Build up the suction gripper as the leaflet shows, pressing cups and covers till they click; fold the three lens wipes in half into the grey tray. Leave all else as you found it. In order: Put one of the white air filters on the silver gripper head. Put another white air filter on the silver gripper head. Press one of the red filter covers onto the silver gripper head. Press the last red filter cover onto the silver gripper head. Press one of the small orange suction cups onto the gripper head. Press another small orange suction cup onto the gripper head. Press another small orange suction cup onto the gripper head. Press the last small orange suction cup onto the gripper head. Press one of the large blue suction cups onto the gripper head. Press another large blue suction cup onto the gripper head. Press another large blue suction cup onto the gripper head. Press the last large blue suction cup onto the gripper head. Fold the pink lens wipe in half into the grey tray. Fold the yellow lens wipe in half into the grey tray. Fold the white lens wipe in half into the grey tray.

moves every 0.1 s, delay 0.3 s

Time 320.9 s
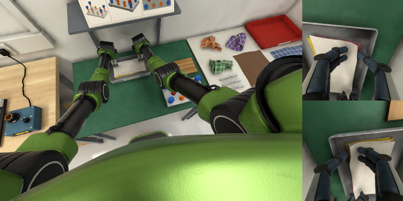C569 R477699416500600499526499404023t500479646i512520647m488520646e519621323 L430699403500600499473501596023t500521646i512480647m488480647e440621302 E485569

R502490494 L501490495
R502491492 L502491491
R503492490 L503492490
R502495491 L503494491
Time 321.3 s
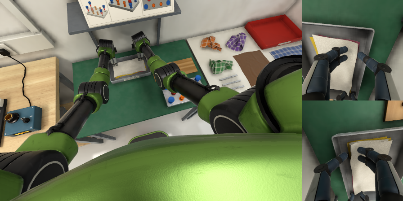C569 R477695416500600499526499404023t500479646i512520647m488520646e519621323 L430695403500600499473501596023t500521646i512480647m488480647e440621301 E485569

hold
hold
hold
hold
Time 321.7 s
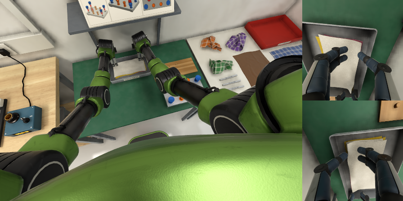C569 R478693413500600499526499404023t500479646i512520647m488520646e521625320 L431693400500600499473501596024t500521646i512480647m488480647e440625298 E485569

R503500496
R505502494
R507505492
R507508492
